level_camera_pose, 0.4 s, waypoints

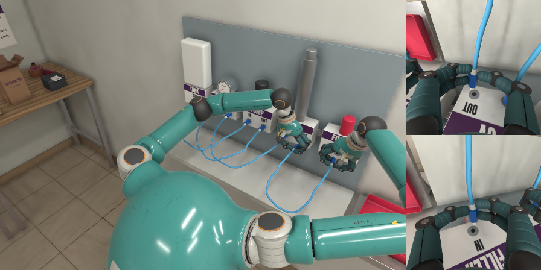R 414 712 740, -17 92 36, -78 -35 52, 9, tips 0 -15 130, 12 9 130, -12 13 131. L 311 712 819, 32 95 -4, -70 26 66, 9, tips 0 15 130, 12 -9 131, -12 -13 131. Base. Camera 902, -3 60 80, 100 5 0
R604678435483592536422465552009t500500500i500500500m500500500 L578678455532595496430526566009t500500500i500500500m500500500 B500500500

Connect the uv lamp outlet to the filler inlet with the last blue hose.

R605678436484592536424465555000t500513492i500490494m500489494 L579678456531595498427525563000t500487492i500511494m500512494
